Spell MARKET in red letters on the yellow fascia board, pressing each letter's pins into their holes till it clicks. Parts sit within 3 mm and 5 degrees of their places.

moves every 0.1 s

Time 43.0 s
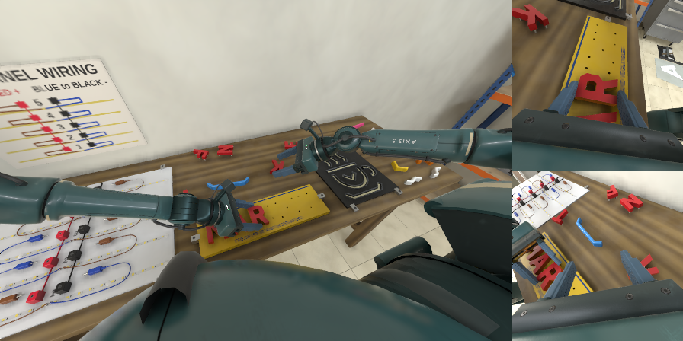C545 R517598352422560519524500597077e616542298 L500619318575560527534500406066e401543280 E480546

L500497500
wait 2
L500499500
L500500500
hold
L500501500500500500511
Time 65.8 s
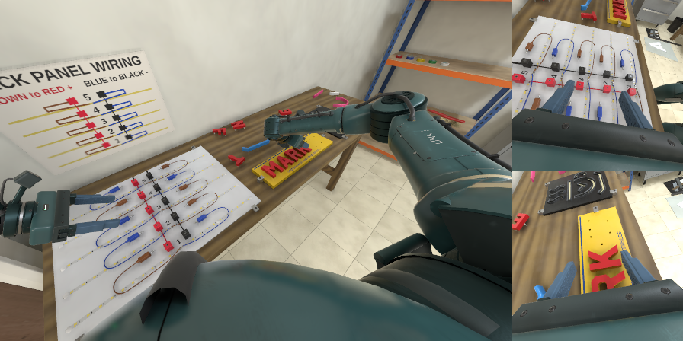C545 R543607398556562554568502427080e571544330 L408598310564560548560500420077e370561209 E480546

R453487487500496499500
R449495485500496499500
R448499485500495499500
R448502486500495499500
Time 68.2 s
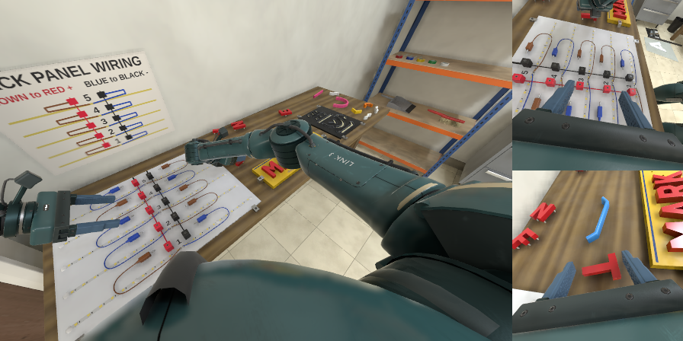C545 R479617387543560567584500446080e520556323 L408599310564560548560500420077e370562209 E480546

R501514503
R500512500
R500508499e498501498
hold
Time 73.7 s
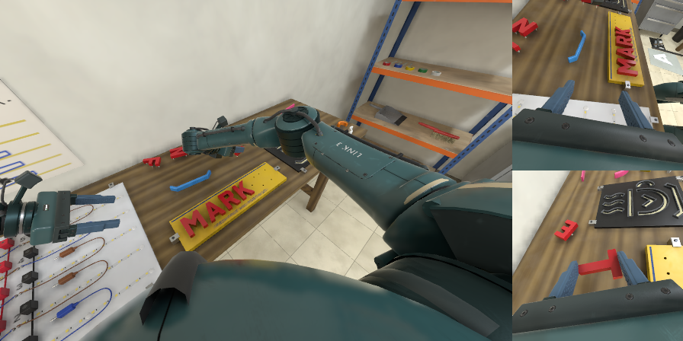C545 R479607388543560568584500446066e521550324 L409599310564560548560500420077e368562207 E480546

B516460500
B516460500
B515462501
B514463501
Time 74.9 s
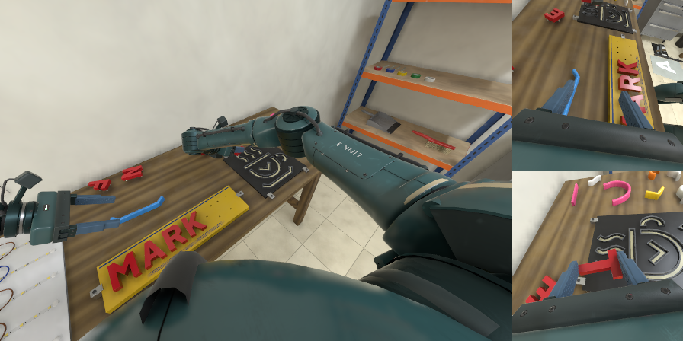C545 R479607388543560568584500446066e521550325 L408599310564560548560500420077e369562208 E480546

B509477500
B508480500
B507482500
B506485501
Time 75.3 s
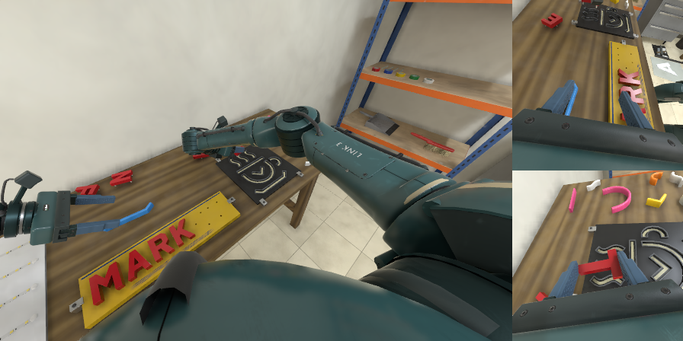C545 R479607388543560568584500446066e522550325 L408599310564560548560500420077e369562208 E480546

B505487500
B504489500
B503492500
B502495500
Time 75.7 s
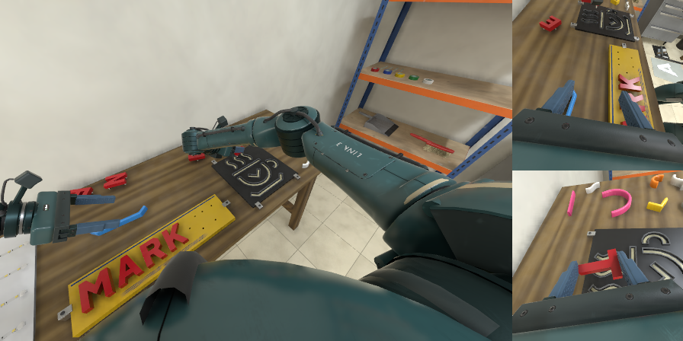C545 R479607387543560568584500446066e522550325 L408599310564560548560500420077e370562208 E480546

B501497500
hold
hold
hold
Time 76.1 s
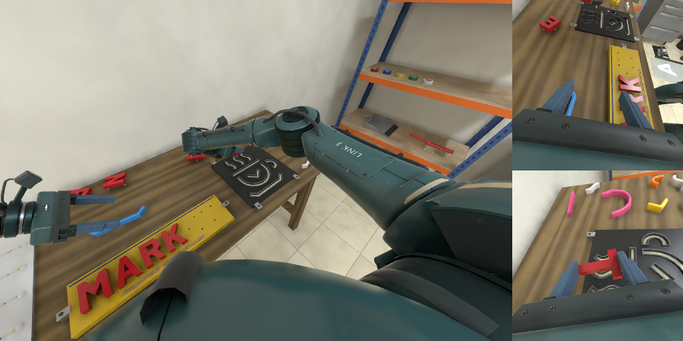C545 R479607388543560568584500446066e522550326 L408599310564560548560500420077e370562209 E480546

R499500497500495500500
R497500494500490500500
R496499492500486500500
R495498491500483500500
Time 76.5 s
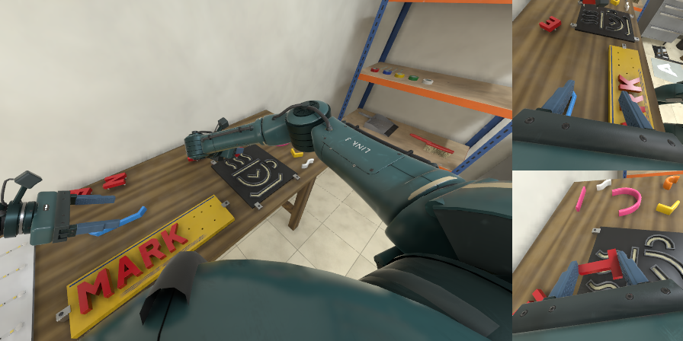C545 R478606385532560574592500460066e528548328 L408599310564560548560500420077e370562209 E480546

R495499489500482500500
R495499488499481500500
R494499488499481500500
R494500488500481500500
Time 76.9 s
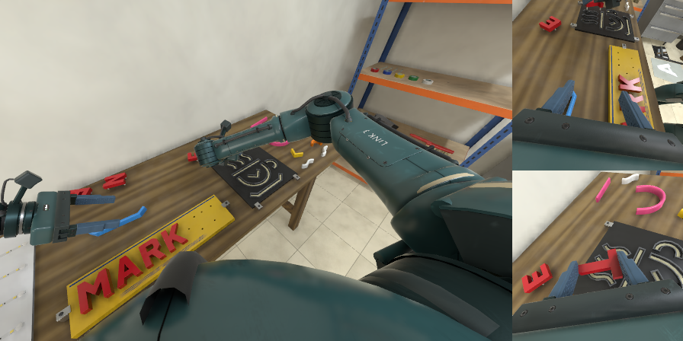C545 R475606380510560579599500488066e538544331 L408599310564560548560500420077e370562209 E480546

R494500487500481500500
R494499487500481500500
R494499487500481500500
R494499487500481500500e518489502
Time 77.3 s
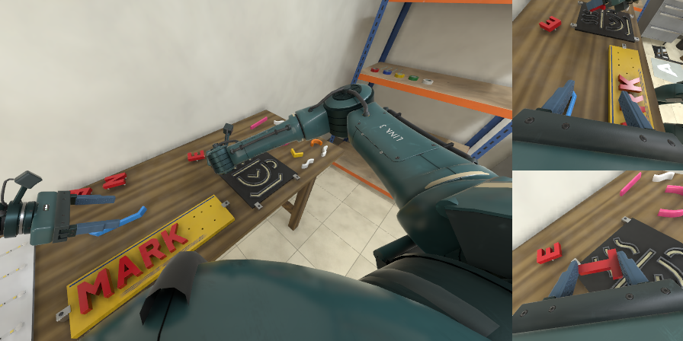C545 R473605374487559579599500516066e547542332 L408599310564560548560500420077e370561209 E480546

R494499487499482500500e518489502
R494500486499481499500
R495500486500481500500
R495500485500481500500
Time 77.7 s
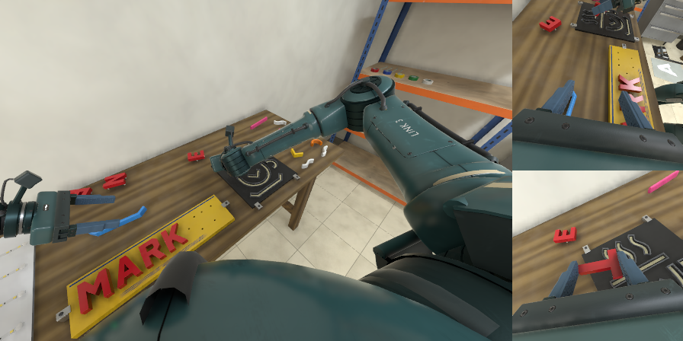C545 R470605368466560573590500543066e555538332 L408599310564560548560500420077e370561209 E480546

R494499485500481500500
R494499485500481500500
R495500485500481500500
R495500485499481500500
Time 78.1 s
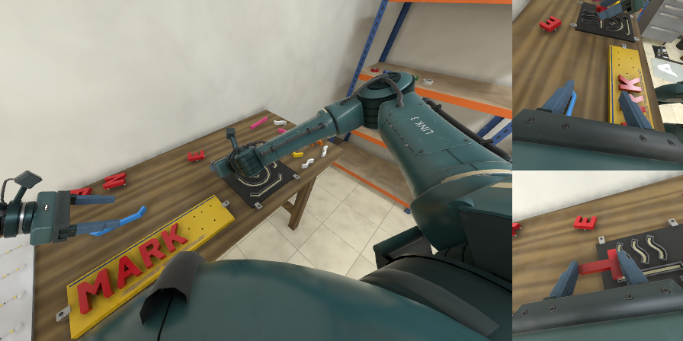C545 R468605361447560560575499566066e562536331 L408599310564560548560500420077e370562209 E480546

R495500485499481500500
R496500484500481500500
R496500483500481500500
R496500484500481500500
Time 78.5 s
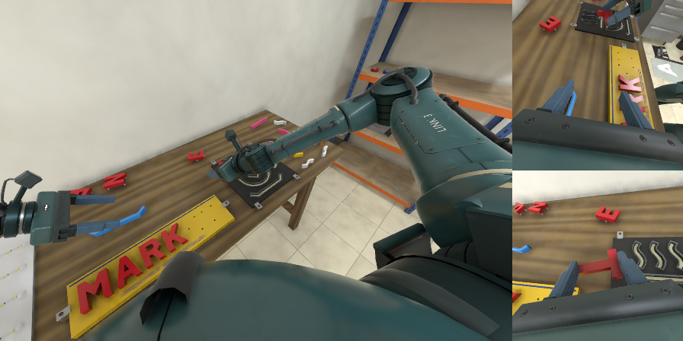C545 R466605354432560543554500584066e567534330 L408599310564560548560500420077e370562209 E480546

R496500484500481500500
R497501484499481500500
R496501484499481500500
R496500484500481500500
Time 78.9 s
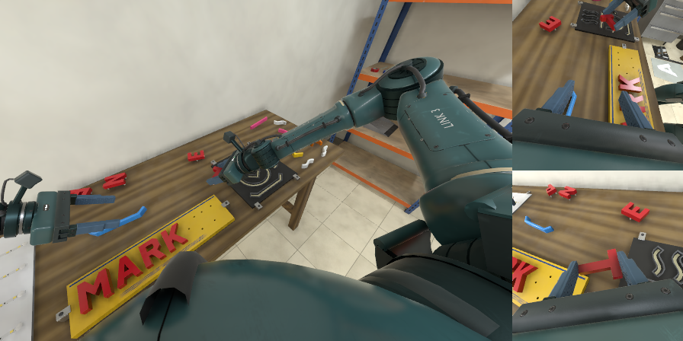C545 R464605347423560522527500596066e569531330 L408599310564560548560500420077e370562209 E480546

R497501483500481500500
R498501483500481500500
R498501483500481500500
R497501484499481500500
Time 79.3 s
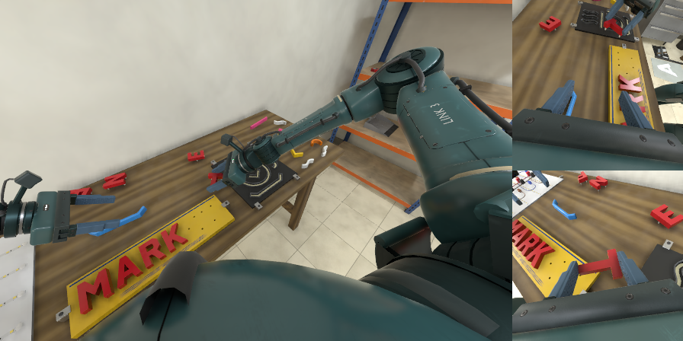C545 R463605340420560500500499600066e567527330 L408599310564560548560500420077e370562209 E480546

R498502483499481500500
R498501483500481500500
R499501483500481500500
R499502484500481500500
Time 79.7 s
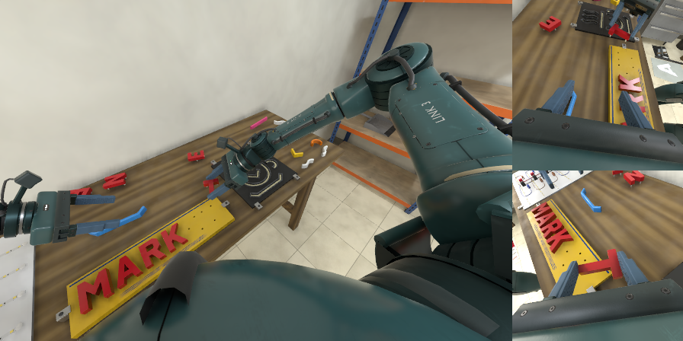C545 R462606333423560477472500596066e562526330 L408599310564560548560500420077e370562209 E480546

R499503483500481500500
R499503483500481500500e490507502
R499503484500481500500e492515503
R500504485499482500500
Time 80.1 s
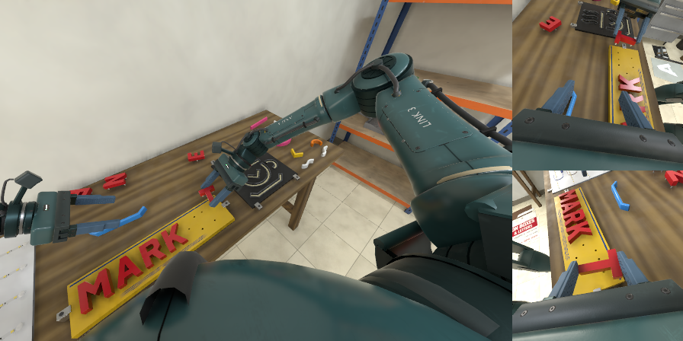C545 R462608326433560457446500584066e558530331 L408599310564560548560500420077e370562209 E480546

R500505485499485500500
R499506484500487500500e494513501
R498510486e497514501
R499515490500498500500e496513501
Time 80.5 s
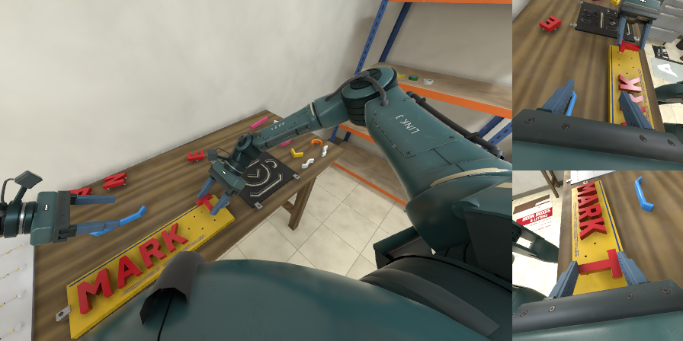C545 R462611320440560447434500575066e555535332 L409599310564560548560500420077e370562209 E480546

R499511494e499506500
Re499502500
hold
hold
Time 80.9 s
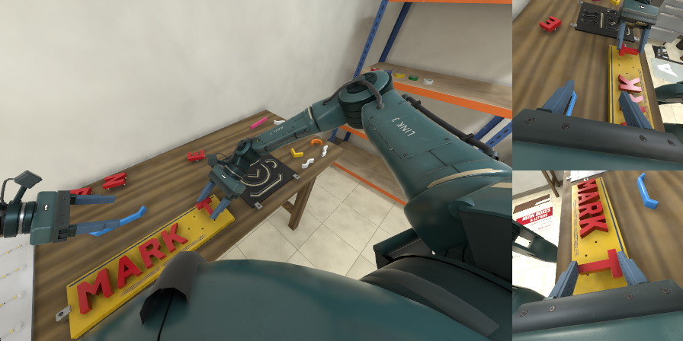C545 R462613319440560447434500575066e554537332 L408598310564560548560500420077e370562209 E480546

R501502499500500501500
R501505499
R501506499
R500505500
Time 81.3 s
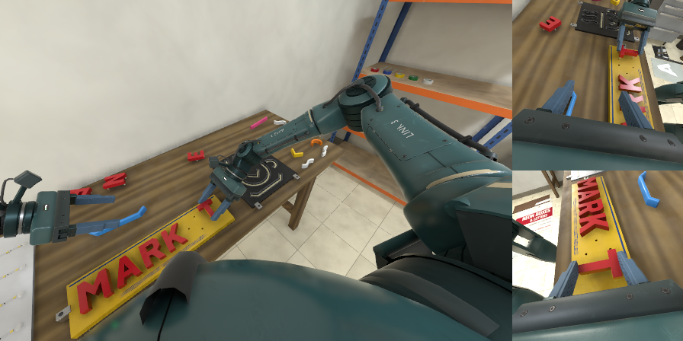C545 R462615319439559447434499575066e554538332 L408598310564560548560500420077e370561209 E480546

R500505500
R500505500
R500505500
R500505500
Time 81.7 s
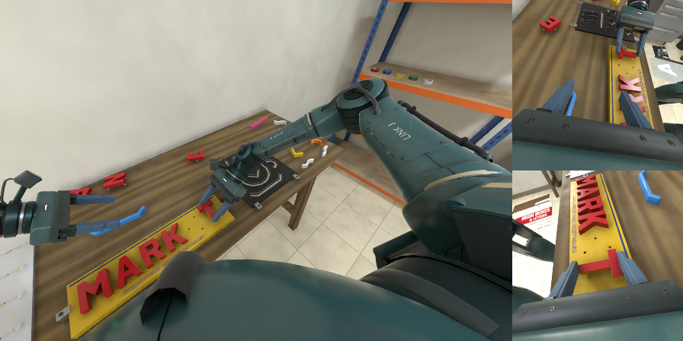C545 R462617319439559447434499575066e554540332 L408598310564560548560500420077e370561209 E480546

R500504500
hold
hold
R500505499
R499510499501500499500
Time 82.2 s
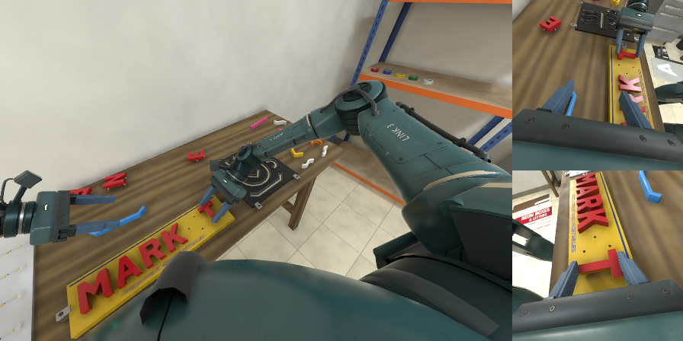C545 R462618319439559447434499575066e554541332 L408598310564560548560500420077e370561209 E480546

R499512498
R499515498502500498500
R499515498
hold
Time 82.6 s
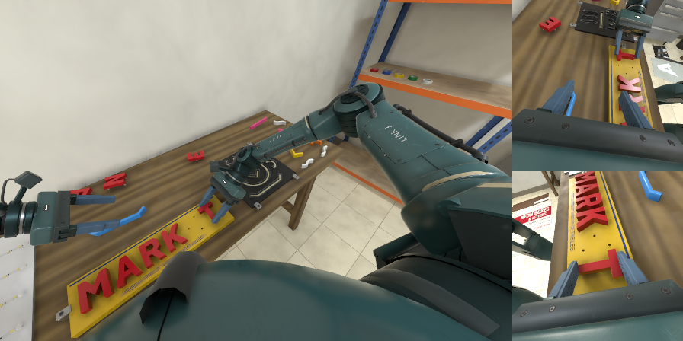C545 R461619319439559447434499575066e553542333 L408598311564560548560500420077e370562209 E480546

hold
R500508499501500499500
R500502500500500500500
R500498500
R500496500
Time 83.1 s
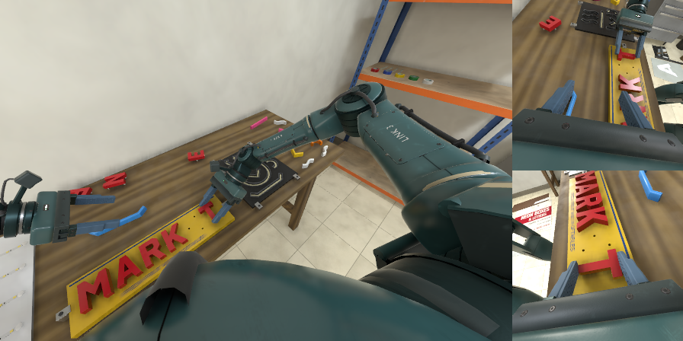C545 R462618319439559447434499575066e554541332 L409598310564560548560500420077e370561209 E480546

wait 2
R500498500
R500499500
R500500500
R500500500500500501511
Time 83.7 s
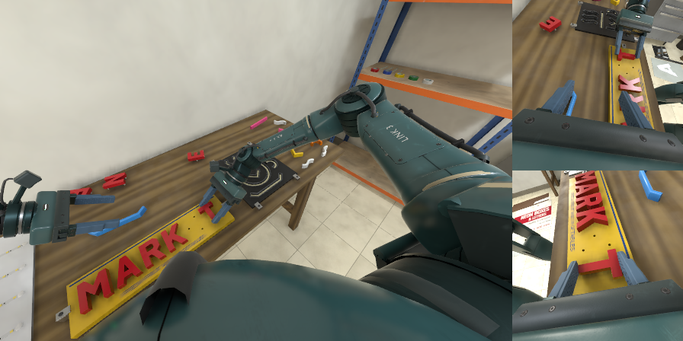C545 R462619319439559447434499575066e554541332 L408598310564560548560500420077e370561209 E480546

hold
hold
hold
hold
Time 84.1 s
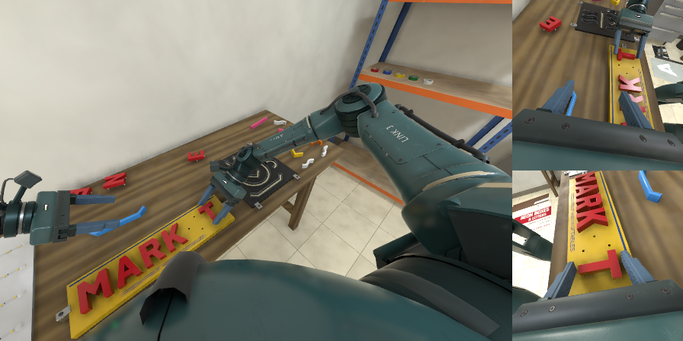C545 R462618319439559447434498575077e554542332 L408598310564560548560500420077e370561209 E480546

R501501500
hold
hold
hold
Le499496500
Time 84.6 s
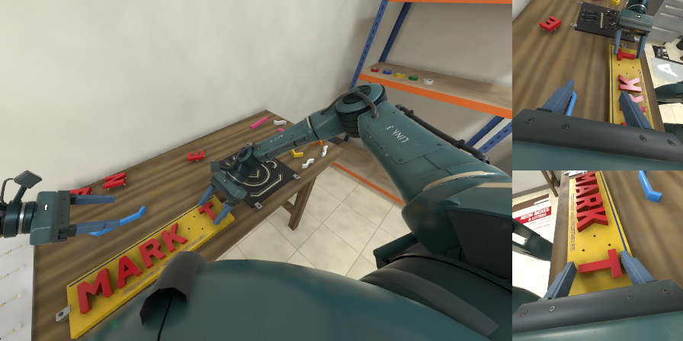C545 R462619319439559447434498575077e554542332 L409598310564560548560500420077e370561209 E480546

Le497489501
Le496485502
Le496484502
Le496484502
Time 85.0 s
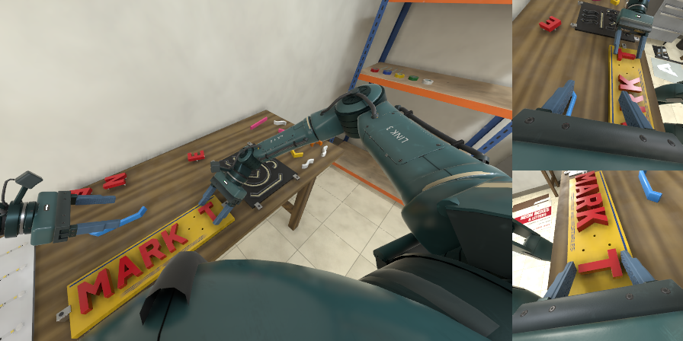C545 R462619319439559447434498575077e554542332 L409599310564560548560500420077e369556209 E480546

Le497487502
Le497486502
hold
Le498488501
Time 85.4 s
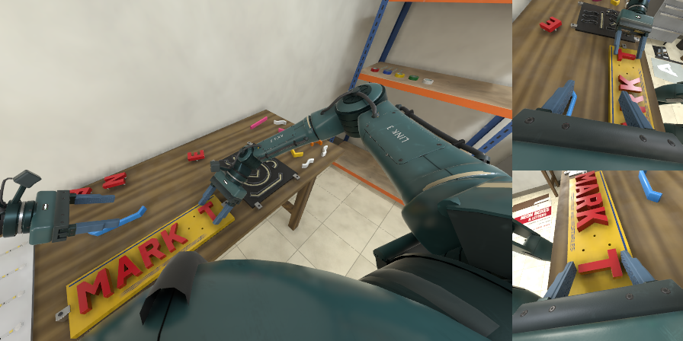C545 R462618319439559447434498575077e554542332 L409598310564560548560500420077e367551210 E480546

Le498486502
Le499489504
Le499491504
Le499490504
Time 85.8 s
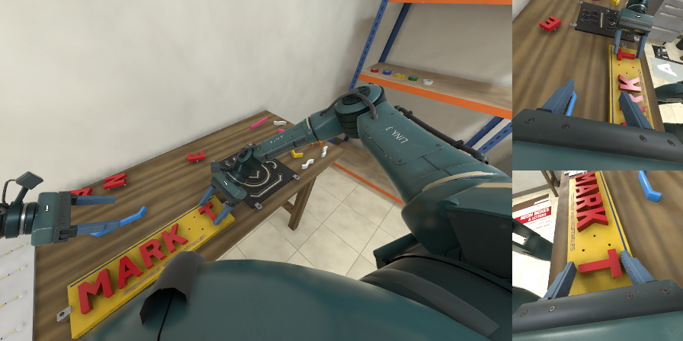C545 R462619319439559447434498575077e554542332 L408599310564560548560500420077e367546212 E480546

L500500500e498487503
Le499489503
Le499490504
L501500500500500499503e499489504
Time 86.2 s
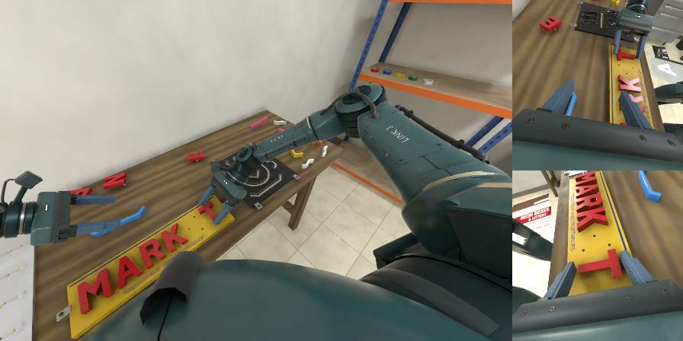C545 R462619319439559447434498575077e554542332 L409599310564560548560500420078e367542213 E480546

R500494500e499500501 L503500507501497499500e500491507
R500483500e501485500 L507500517502492497500e499497510
R503472502500502500500 L511498527504488495500
R507465504500505499500 L513495533506486494500
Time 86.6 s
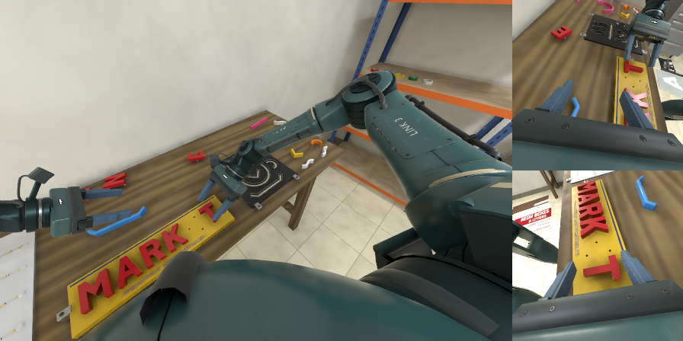C545 R463611319438559449435498576077e556537332 L412598319561554558569500428080e367540217 E480546

R516463510500508499500 L515493535508485493500
R525464515500509500500 L515492536509484492500
R534474519500509500500e546488489 L514493536509484493500
R541485523499509500500e549501487 L514494537509483494500
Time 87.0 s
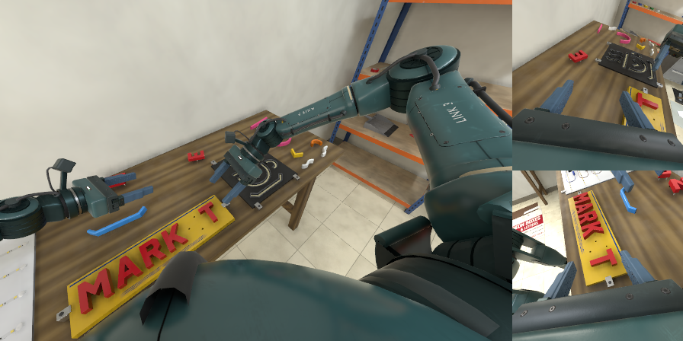C545 R475597326432560458446499584077e571526329 L418595334550540577584500446080e367544225 E480546

R546495525499510500500e551511484 L515496539508482496500
R547499526500510499500e549512481 L515499541506481497500
R547503525500509499500e543514480 L515503542503481499500e513507544
R546503525499509500500 L515508541499481500500e519501552
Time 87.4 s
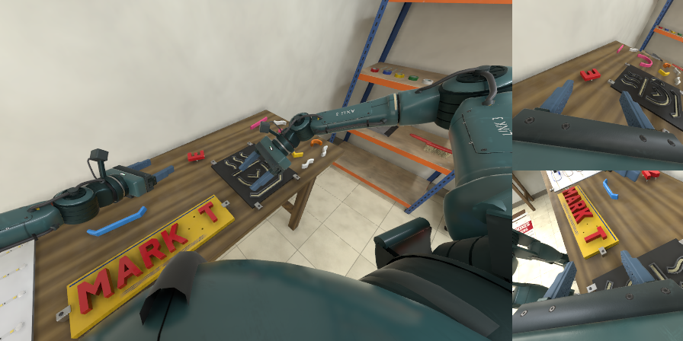C545 R495597337427560468459499591077e591531321 L425595352528533590595500470080e371549240 E480546

R545504525499509500500 L514513539495481501500e524494555
R545503525500509499500e529511479 L514514537492482502500e530488557
R538503521500508499500 L513516534489483502500e533486552
R529503516500506499500 L512516532488484501500e536489547
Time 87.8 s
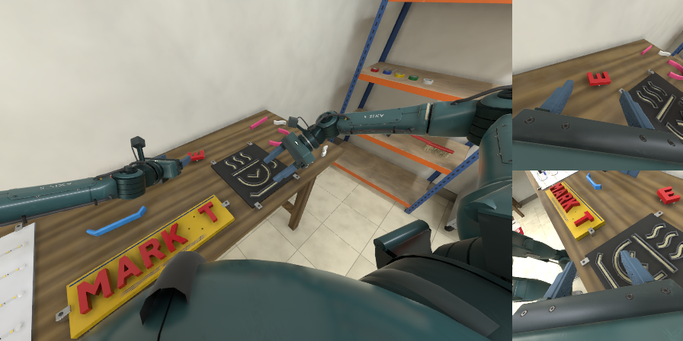C545 R512598347424560477471500596077e603535312 L430601367504544589600499496080e383545263 E480546

R517502510500504500500 L512516532488484501500
R507501504 L512516531489484500500
L512513528491486499500
L510509523494488499500
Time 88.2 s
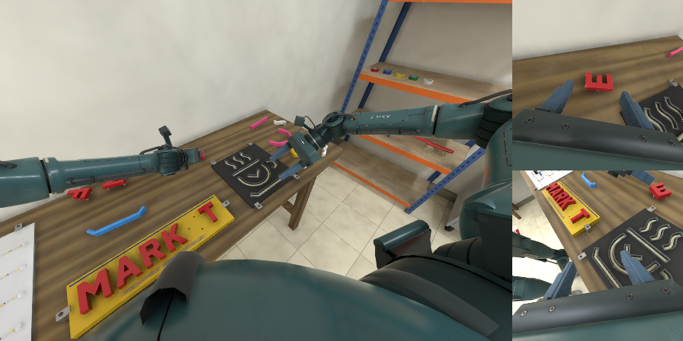C545 R515599348423560479473500596077e606536310 L435608380486557581598500517080e401543279 E480546

L507505515497492500500
L503502506
hold
hold
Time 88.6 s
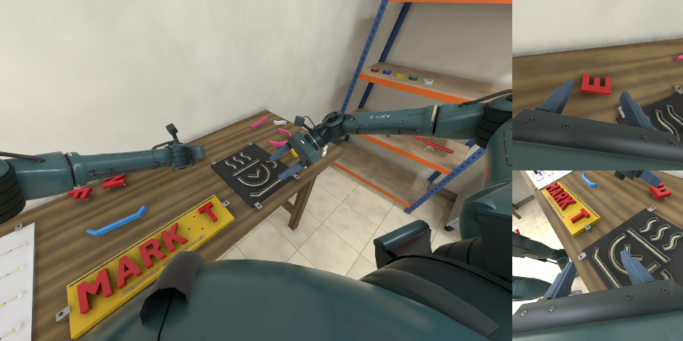C545 R515598348423560479473500596077e606536310 L437608382482558579597500522080e407544283 E480546

L500501502
L498505511499498500500
L495511521499495500500
L494514525500495499500
